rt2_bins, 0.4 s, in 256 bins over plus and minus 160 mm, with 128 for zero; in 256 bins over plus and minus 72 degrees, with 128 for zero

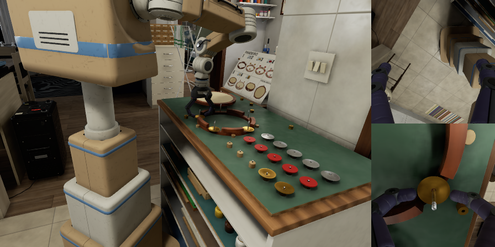R 352 -243 908, 0 0 -100, -74 67 0, 46, tips 0 -31 130, 0 31 131. L 293 341 1243, 0 0 -100, 0 -100 0, 126, tips 0 75 146, 0 -74 147. Base. Camera -533 -633 1290, 81 43 -40, 47 -88 3

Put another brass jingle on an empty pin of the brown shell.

0 121 120 160 128 128 129 162 128 128 128 128 128 128 128 128 128 128 128 128 0 128 128 128 128 128 128 128 128 128
